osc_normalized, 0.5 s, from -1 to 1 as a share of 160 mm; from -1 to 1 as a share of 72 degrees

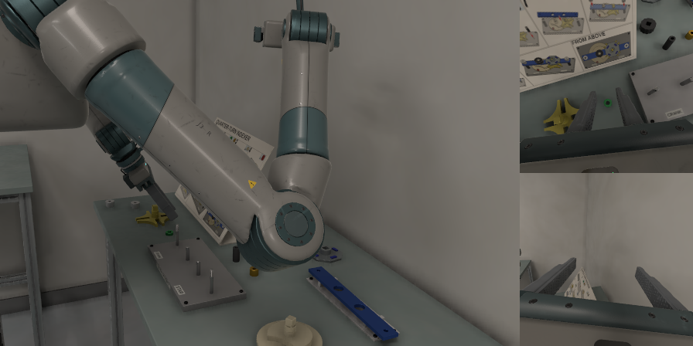R 556 -10 551, 39 92 -7, 92 -39 -3, 128. L 368 282 69, 55 -8 -83, -14 -99 0, 42. Base. Camera 26 -990 592, 41 86 -30, 91 -42 4

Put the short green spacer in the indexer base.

[0.003, 0.001, -0.001, 0.000, 0.000, 0.000, -1.00, -0.024, 0.004, -0.137, -0.001, -0.003, 0.003, 0.35, 0.000, 0.000, 0.000]
